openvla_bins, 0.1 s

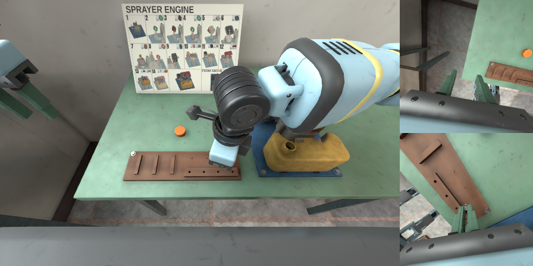R 58 71 388, 0 58 81, 34 -76 55, 7. L -320 -42 289, -1 58 81, 100 1 0, 44. Base. Head 0 54. Camera 398, 0 -58 -81

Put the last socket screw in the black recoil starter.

138 119 120 128 127 126 10 128 128 128 128 128 128 102 128 128 128 128 128
